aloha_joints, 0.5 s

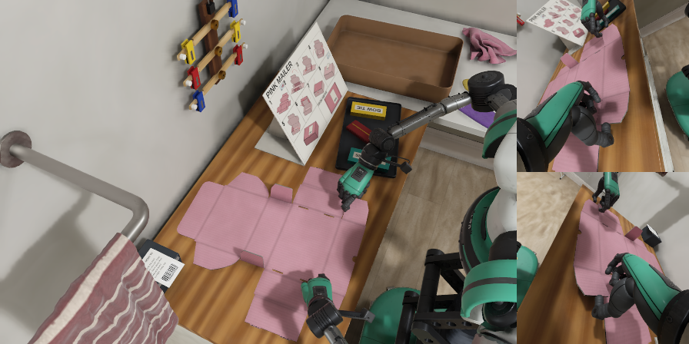R joints 40 69 -61 117 86 -41 -34, 387 -161 33, 3 7 -100, 37 92 8, 29, tips 16 16 108, 16 77 107, 6 43 74, -10 40 66, -21 39 60. L joints 36 70 -58 116 87 -41 -38, 385 171 24, 3 -6 -100, -36 93 -7, 28, tips 15 -16 108, 16 -77 107, 6 -43 74, -10 -40 66, -21 -39 59. Torso joints 295. Base. Camera 323 653 1195, 26 -56 -79, -93 -38 -4
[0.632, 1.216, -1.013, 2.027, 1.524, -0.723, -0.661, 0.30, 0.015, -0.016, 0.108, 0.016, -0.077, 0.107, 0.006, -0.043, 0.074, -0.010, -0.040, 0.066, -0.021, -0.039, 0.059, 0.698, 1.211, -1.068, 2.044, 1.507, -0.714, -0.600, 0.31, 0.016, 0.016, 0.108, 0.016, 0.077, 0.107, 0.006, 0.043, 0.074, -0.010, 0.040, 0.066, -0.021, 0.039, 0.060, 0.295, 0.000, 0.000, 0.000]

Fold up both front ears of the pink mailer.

[0.666, 1.153, -1.000, 2.174, 1.138, -0.760, -0.077, 0.21, 0.020, -0.023, 0.102, 0.016, -0.077, 0.107, 0.006, -0.043, 0.074, -0.010, -0.040, 0.066, -0.021, -0.039, 0.059, 0.712, 1.111, -1.056, 2.187, 1.024, -0.767, 0.073, 0.20, 0.020, 0.023, 0.102, 0.016, 0.077, 0.108, 0.006, 0.043, 0.074, -0.010, 0.040, 0.066, -0.021, 0.039, 0.060, 0.294, 0.000, 0.000, 0.001]
